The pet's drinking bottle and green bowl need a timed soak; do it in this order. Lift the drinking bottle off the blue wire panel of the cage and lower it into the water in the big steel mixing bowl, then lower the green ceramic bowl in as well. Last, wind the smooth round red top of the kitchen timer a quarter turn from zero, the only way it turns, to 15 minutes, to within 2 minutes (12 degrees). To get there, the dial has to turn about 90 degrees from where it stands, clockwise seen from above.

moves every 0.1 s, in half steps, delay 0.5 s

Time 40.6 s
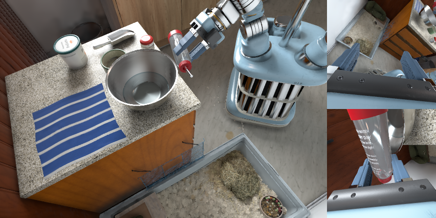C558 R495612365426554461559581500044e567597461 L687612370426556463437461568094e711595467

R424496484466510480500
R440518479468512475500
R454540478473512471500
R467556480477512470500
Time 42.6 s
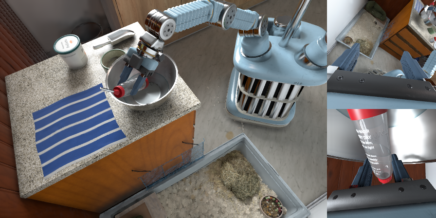C558 R453635352444564448578520441044e541626433 L687612370426556463437461568094e711595467

hold
hold
hold
hold
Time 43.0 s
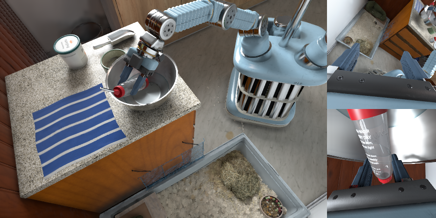C558 R453635352444564448578520441044e541626433 L687612370426556463437461568094e711595467

R503500503
R503504503
R503506503
R503506501
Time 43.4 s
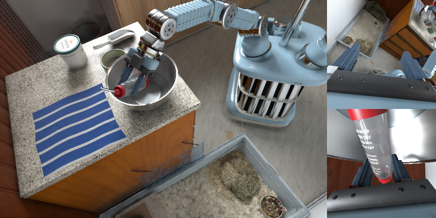C558 R453634352444564448578520441044e542625433 L687612370426556463437461568094e711595467

R501506502
R501506502
R503506503
R503510501
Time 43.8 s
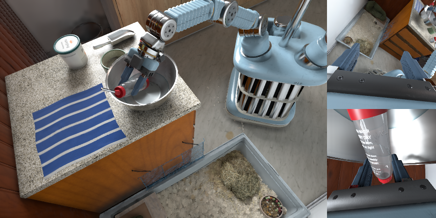C558 R454635353444564448578520441044e542624434 L687612370426556463437461568094e711595467

R500494500
hold
hold
hold
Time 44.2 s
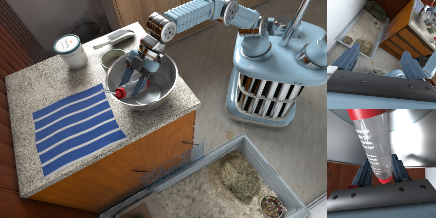C558 R454637353444565448578520441044e543623435 L687612370426556463437461568094e711595467

hold
hold
R503496501500500500511
hold
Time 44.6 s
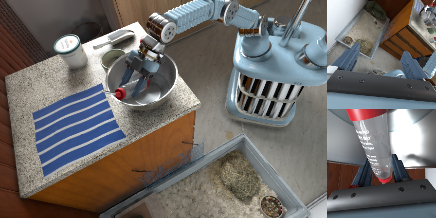C558 R453637353444565448578520441044e543623435 L687612370426556463437461568094e711595467

hold
hold
R501498502500500500506
hold
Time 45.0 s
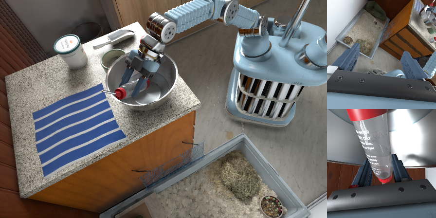C558 R453637353444564448578520441044e543623435 L687612370426556463437461568094e711595467

hold
hold
R509474507498500501500
R518452515497498503500
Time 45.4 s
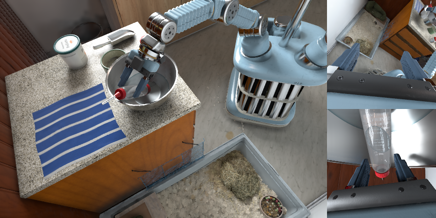C558 R454637353444564448578520441061e543623435 L687612370426556463437461568094e711595467

R528426524496498508500
R531416529498496513500
R533412533502490518500
R533414535506486523500
